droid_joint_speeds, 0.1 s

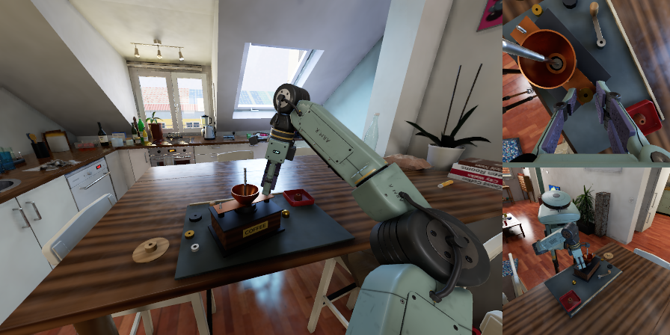R joints 39 114 -58 76 -63 114 -34, 708 76 135, 1 21 -98, 100 -2 1, 33. Torso joints 600. Base. Head 13 19. Camera 247 21 352, 92 21 -32, 22 -97 0

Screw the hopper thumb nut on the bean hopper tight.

[-0.08, 0.43, -0.49, -0.03, 0.05, 0.00, -1.53, 0.73, 0.000, 0.000, 0.000, 0.00, 0.00, 0.00]
